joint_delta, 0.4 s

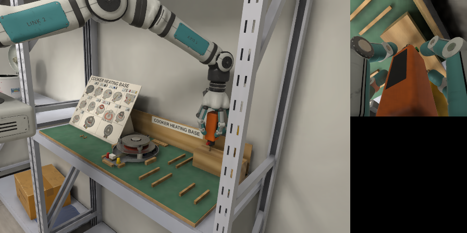R joints 27 58 57 0 65 63, 688 -322 171, 0 0 -100, -1 -100 0, 60, tips 0 -38 147, 37 -12 147, 23 31 146, -22 31 146, -36 -12 147. Torso joints 839. Base. Camera -56 -703 451, 77 58 -28, 62 -78 6

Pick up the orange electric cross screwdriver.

R500512506500480499501t500500500i500500500m500500500r500500500l500500500
